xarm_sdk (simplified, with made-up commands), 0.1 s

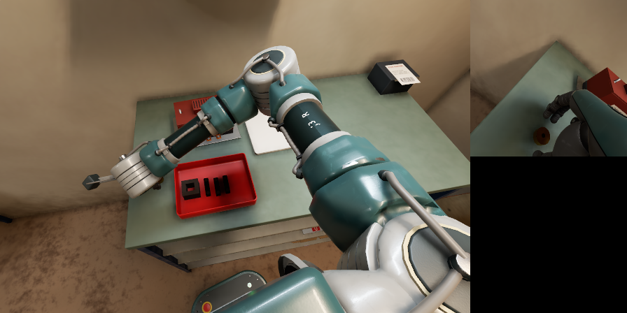R 485 59 26, 0 0 -100, 98 -20 0, 50, tips 15 14 124, 24 79 126, 6 79 126, -10 41 66, -21 39 60. Base. Head -24 57. Camera 118 -30 604, 49 -22 -84, -41 -91 0
arm.set_servo_cartesian([485.4, 59.0, 25.7, -179.8, -0.1, 78.3])
arm.set_gripper_position(444)
arm.move_thumb(14.6, 13.8, 124.4)
arm.move_index(23.7, 78.6, 125.6)
arm.move_middle(6.0, 79.3, 125.7)
arm.move_ring(-9.8, 40.6, 65.6)
arm.move_little(-21.4, 39.2, 59.6)
base.move(0.0, 0.0, 0.0)
head.move(-24.2, 57.3)

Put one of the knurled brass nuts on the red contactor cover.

arm.set_servo_cartesian([484.6, 59.0, 12.3, -179.9, -0.1, 78.3])
arm.set_gripper_position(416)
arm.move_thumb(15.6, 13.8, 124.4)
arm.move_index(23.7, 77.6, 125.6)
arm.move_middle(6.0, 78.3, 125.7)
arm.move_ring(-9.8, 40.6, 65.7)
arm.move_little(-20.6, 38.8, 59.8)
